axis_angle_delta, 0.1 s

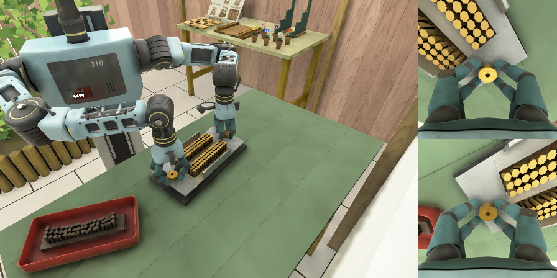R 432 162 53, 0 0 -100, -5 100 0, 22, tips 19 -19 131, 19 19 131, -19 19 131, -19 -20 131. L 311 384 53, -1 0 -100, -98 18 1, 22, tips 19 19 131, 19 -19 131, -19 -19 131, -19 19 131. Base. Camera 916 107 582, -72 26 -64, 36 93 -3

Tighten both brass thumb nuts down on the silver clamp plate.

right position: 0.0 0.1 0.0; rotation: 0.00 0.00 1.00 36.2; gripper: 2.3; thumb: 0.0 0.0 0.0; index: 0.0 -0.1 0.0; middle: 0.0 0.0 0.0; ring: 0.0 0.0 0.0
left position: 0.0 0.0 0.0; rotation: 0.01 -0.01 1.00 36.0; gripper: 2.2; thumb: 0.0 0.0 0.0; index: 0.0 0.0 0.0; middle: 0.0 0.0 0.0; ring: 0.0 0.1 0.0
base: 0.0 0.0 0.0
